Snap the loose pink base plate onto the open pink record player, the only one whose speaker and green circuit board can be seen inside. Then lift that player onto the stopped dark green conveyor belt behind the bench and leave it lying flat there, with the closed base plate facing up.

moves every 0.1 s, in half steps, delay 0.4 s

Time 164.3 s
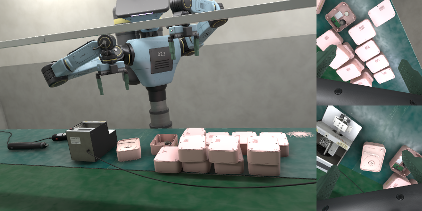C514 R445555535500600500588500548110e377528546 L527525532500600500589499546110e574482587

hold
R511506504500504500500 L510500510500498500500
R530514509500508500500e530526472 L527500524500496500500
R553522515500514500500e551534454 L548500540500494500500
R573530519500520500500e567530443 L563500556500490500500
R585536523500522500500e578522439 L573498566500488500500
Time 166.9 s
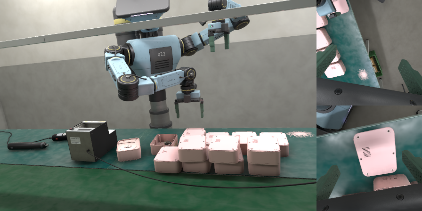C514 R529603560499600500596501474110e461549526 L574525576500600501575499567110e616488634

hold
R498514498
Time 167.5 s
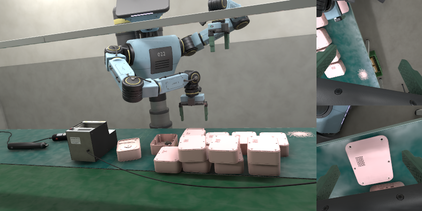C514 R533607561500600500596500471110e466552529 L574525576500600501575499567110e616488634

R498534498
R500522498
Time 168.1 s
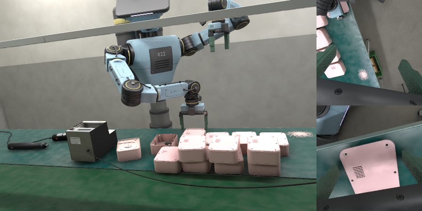C514 R532619561500600501596500471110e464557531 L574526576500600501575499567110e616488634

R500500500500500500460
R500500500500500500460
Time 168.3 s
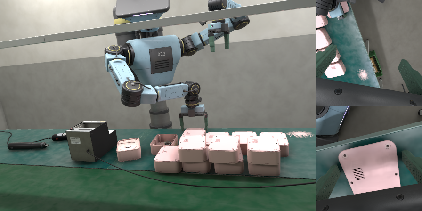C514 R532621561500600501596500471110e464557531 L574525576500600501575499567110e616488634

R500500500500500500460
R500500500500500500490
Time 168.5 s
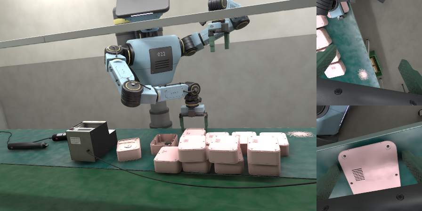C514 R532621561500600501596500471110e464558531 L574525576500600501575499567110e616488634

R500500500500500500490
R500500500500500500490
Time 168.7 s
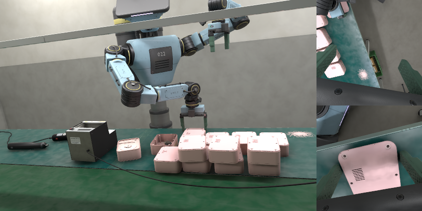C514 R532621561500600501596500471096e464558531 L574525576500600501575499567110e616488634

hold
hold
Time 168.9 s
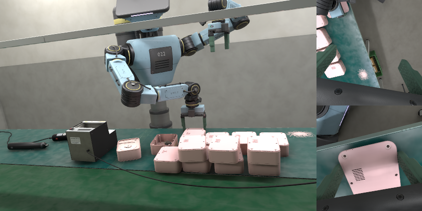C514 R532621561500600501596500471094e464558531 L574525576500600501575499567110e616488634

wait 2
R500478500
R500454500
R500428500
R498412498500496500500e505458481
R492406491500482500500e500446476
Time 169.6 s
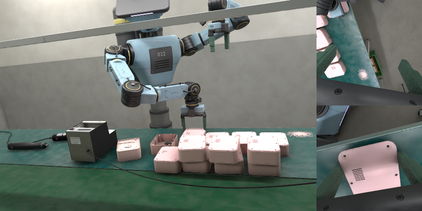C514 R532621561500600501596500471094e464558531 L574525576500600501575499567110e616488634

R484412480500466500500
R476438468500444500500
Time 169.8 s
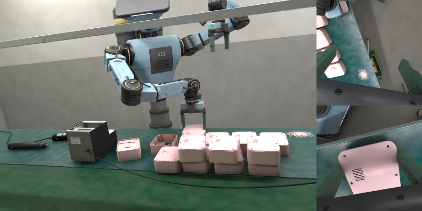C514 R532614561500600501596500471094e464556530 L574525576500600501575499567110e616488634

R466468459500428500500
R464488456500422500500
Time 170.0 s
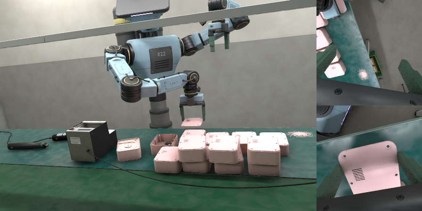C514 R532604560500600500596500474094e464552528 L574525576500600501575499567110e616488634

R464496456500420500500
R465500455500420502500
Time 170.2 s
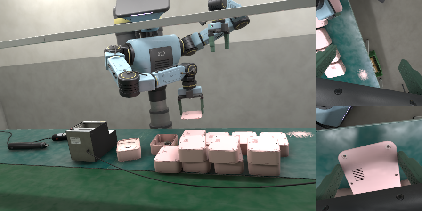C514 R530595558501600500599499489094e463546526 L574525576500600501575499567110e616488634

R465498453498420502500e457474485
R463498454498420500500e455474488
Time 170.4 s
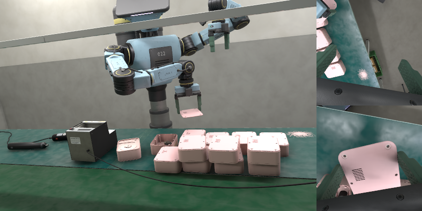C514 R526593553501600500598499518094e458542523 L574526576500600501575499567110e616488634

R464498456500420500500e452478490
R465498455500420500500
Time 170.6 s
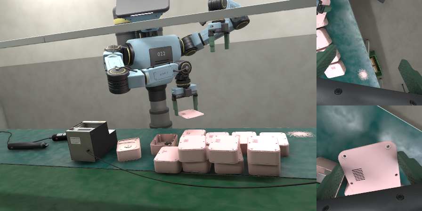C514 R522593548501600501589499546094e453540521 L574526576500600501575499567110e616488634

R465500455500420500500
R464500456498418500500
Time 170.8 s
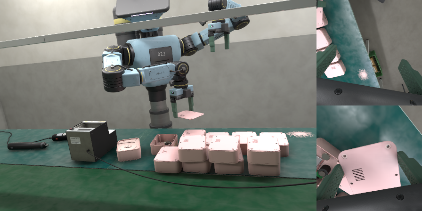C514 R518593543500600500571500570094e449537520 L574526576500600501575499567110e616488634

R464498456498418500500
R463498454500418500500
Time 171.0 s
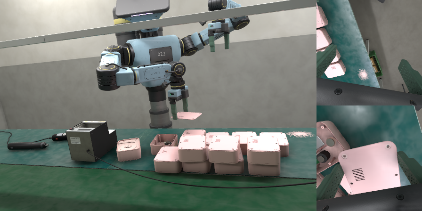C514 R515592538500600501548499588094e443535518 L574525576500600501575499567110e616488634

R465498453500420500500
R464498456498420500500e460478501
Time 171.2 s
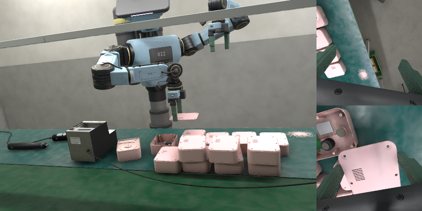C514 R511592533500600501520499598094e438533518 L574525576500600501575499567110e616488634

R464498456498420500500
R463498454500420500500
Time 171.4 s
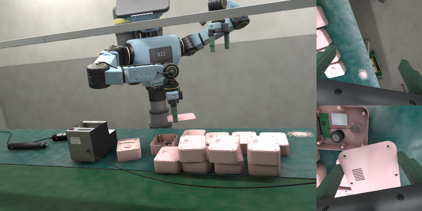C514 R507592528500600500489500599094e434532518 L574525576500600501575499567110e616488634

R465500455500420500500
R466502459498424500500
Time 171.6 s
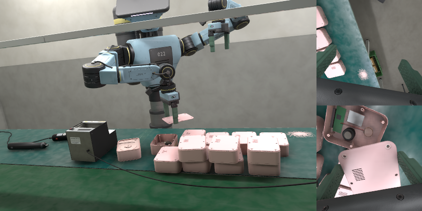C514 R503592523500600501460500592094e429531518 L574526576500600501575499567110e616488634

R471504465498434500500
R481512475500456500500
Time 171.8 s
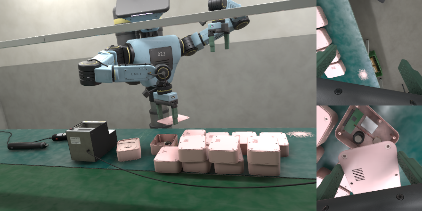C514 R499592519500600500435500576094e425528518 L574525576500600501575499567110e616488634

R489520486500474500500
R495516495
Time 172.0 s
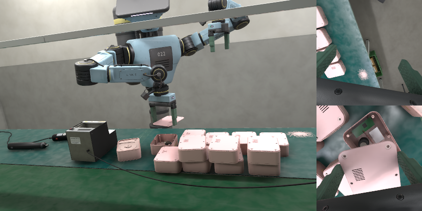C514 R495592514500600501416500554094e422527519 L574526576500600501575499567110e616488634

R498506498
R500500500500500500500
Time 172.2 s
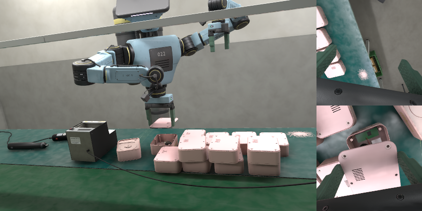C514 R493593510500600500406500534094e419527519 L574525576500600501575499567110e616488634

hold
R500502500
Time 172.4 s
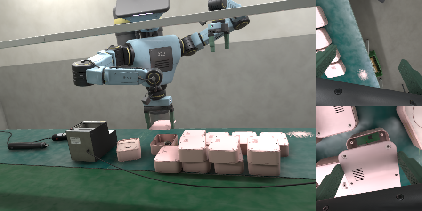C514 R492595509500600500404500527094e418528520 L574526576500600501575499567110e616488634

R500518500500498500500
R500534498
R500544498
R500548498
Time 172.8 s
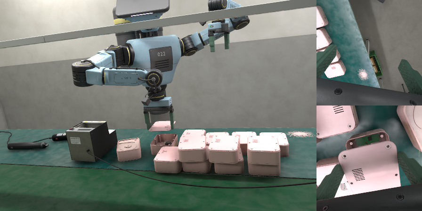C514 R492595509500600500404500527094e418528520 L574525576500600501575499567110e616488634

R500544500e508514501
R500536500e504510501
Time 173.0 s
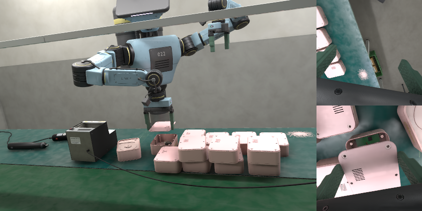C514 R491597509500600500404500526094e418529520 L574525576500600501575499567110e616488634

R502524498e504510501
R500516500e506504499
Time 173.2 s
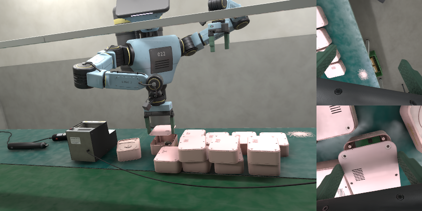C514 R491601509500600500403500526094e419531520 L574525576500600501575499567110e616488634

Re502502500
R500504500500500500510
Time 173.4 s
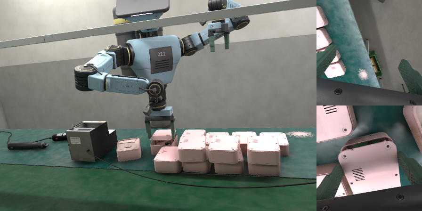C514 R491607509500600501403500526094e420533520 L574525576500600501575499567110e616488634

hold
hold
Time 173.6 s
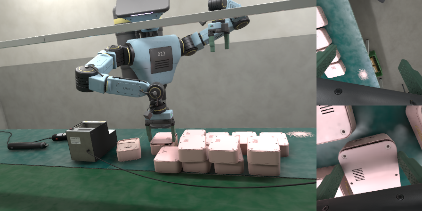C514 R492609509500600500403500526094e420534520 L574525576500600501575499567110e616488634

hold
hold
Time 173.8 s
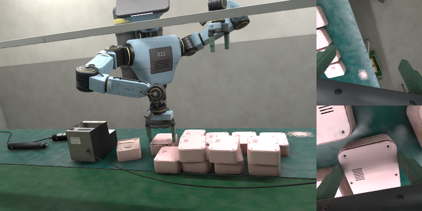C514 R492610509500600500403500526094e421534520 L574526576500600501575499567110e616488634

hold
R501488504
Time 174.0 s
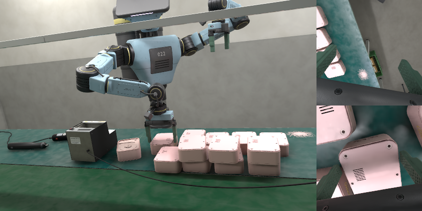C514 R492610509500600500403500526103e421534520 L574525576500600501575499567110e616488634

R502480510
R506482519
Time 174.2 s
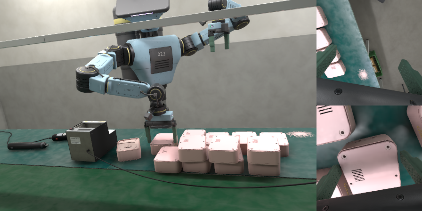C514 R491610509500600500403500526104e421534520 L574525576500600501575499567110e616488634

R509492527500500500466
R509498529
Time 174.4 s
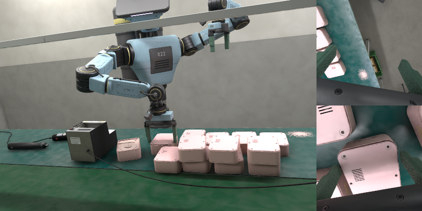C514 R491610509500600500403500526104e420534520 L574526576500600501575499567110e616488634

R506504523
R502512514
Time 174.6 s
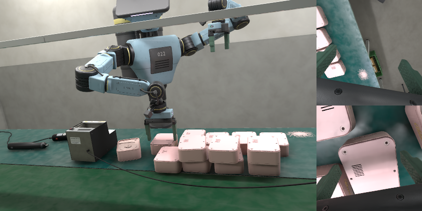C514 R492608510500600500403500526104e420533520 L574525576500600501575499567110e616488634

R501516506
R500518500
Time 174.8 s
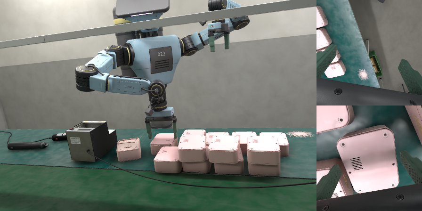C514 R493607513500600500403500526096e420533520 L574525576500600501575499567110e616488634

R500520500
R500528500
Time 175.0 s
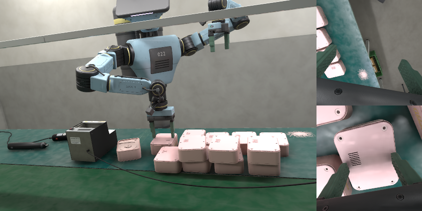C514 R493608515500600500403500526070e421534520 L574525576500600501575499567110e616488634

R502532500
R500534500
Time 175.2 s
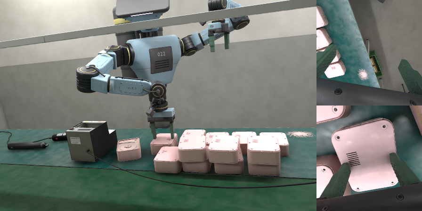C514 R493609516500600500403500526070e421535520 L574525576500600501575499567110e616488634

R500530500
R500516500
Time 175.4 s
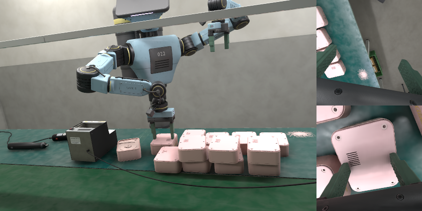C514 R493609516500600500403500526071e421535520 L574525576500600501575499567110e616488634

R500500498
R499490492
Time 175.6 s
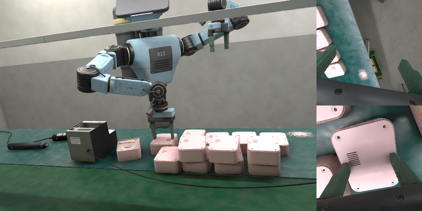C514 R493609516500600500403500526071e421535520 L574525577500600501575499567110e616488634

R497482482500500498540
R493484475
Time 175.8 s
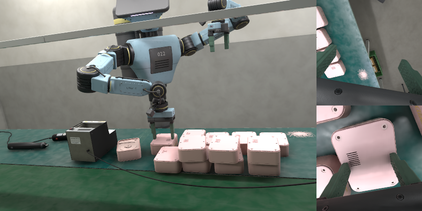C514 R493609516500600500403500526071e421535520 L574525577500600501575499567110e616488634

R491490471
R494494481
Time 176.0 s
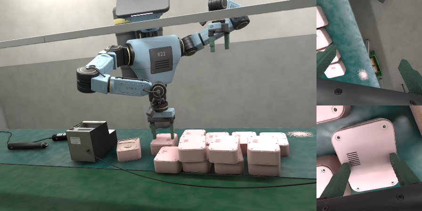C514 R493609515500600501403500526070e421535520 L574526576500600501575499567110e616488634

hold
R500500500
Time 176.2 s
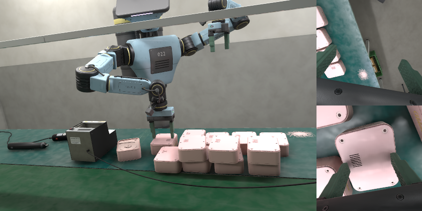C514 R493607513500600500403500526080e420534520 L574525576500600501575499567110e616488634

hold
hold
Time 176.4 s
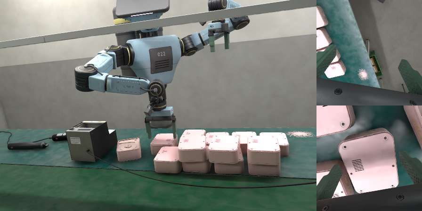C514 R492606510500600501403500526108e420533520 L574525576500600501575499567110e616488634

hold
R501512506496500503500
R502526512492502503500
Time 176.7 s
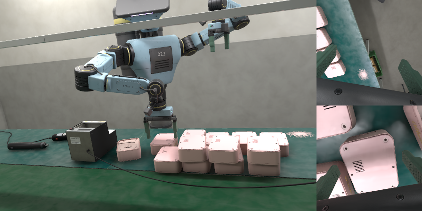C514 R492606510500600500403500526110e419533520 L574525576500600501575499567110e616488634

R503534516489502504500
R502534514489500504500e514512499
R504530513490500502500e514510499
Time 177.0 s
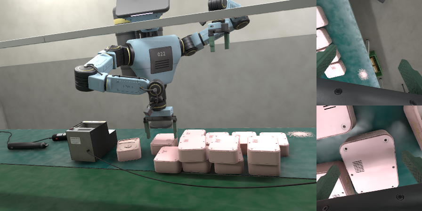C514 R492606510501600500403500526110e419533520 L574525576500600501575499567110e616488634

R504522509492500501500e510508500
R501512506e506502499
